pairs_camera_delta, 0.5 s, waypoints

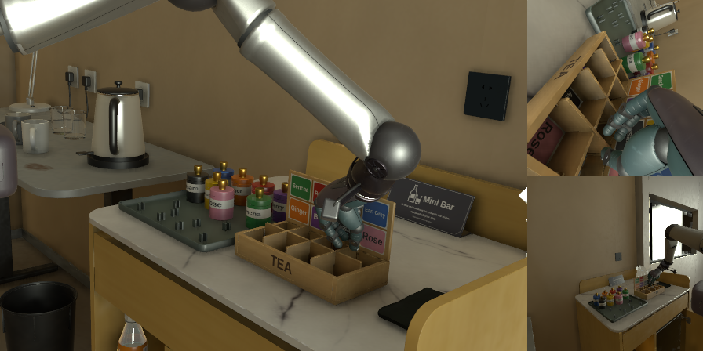R 132 104 1012, 25 78 57, -66 -29 69, 13, tips 14 32 124, 23 59 126, 5 60 125, -9 40 58, -21 38 54. Base. Camera 417, 5 -97 -25

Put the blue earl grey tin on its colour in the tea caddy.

position x=-44 y=-60 z=-3 rotation rx=+0.0 ry=+0.1 rz=-0.2 grip=+18 thumb thumb_x=+1 thumb_y=-8 thumb_z=+0 index index_x=+1 index_y=+11 index_z=-1 middle middle_x=+1 middle_y=+9 middle_z=+0 ring ring_x=-1 ring_y=+1 ring_z=+7 little little_x=+0 little_y=+0 little_z=+4
